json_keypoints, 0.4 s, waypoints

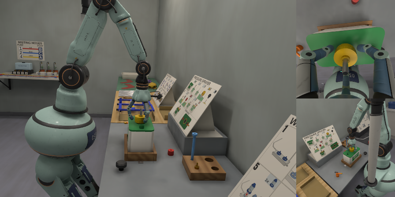R 301 22 927, 0 1 -100, -46 -89 0, 69, tips 0 -42 147, 37 19 147, -36 23 146. Base. Camera 364 -1064 1278, -3 97 -22, 100 4 5
{"arm": {"points": [301.2, 21.1, 1047.3, 321.3, 61.2, 927.5, 280.5, -17.3, 927.1], "thumb": [0.0, -42.1, 146.6], "index": [37.1, 19.3, 146.5], "middle": [-36.1, 23.1, 146.5]}, "base": [0.0, 0.0, 0.000]}

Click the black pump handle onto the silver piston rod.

{"arm": {"points": [300.4, 21.7, 1055.9, 317.9, 56.8, 936.1, 282.3, -11.8, 935.7], "thumb": [0.0, -33.4, 144.8], "index": [26.6, 15.2, 144.3], "middle": [-27.4, 16.0, 144.0]}}
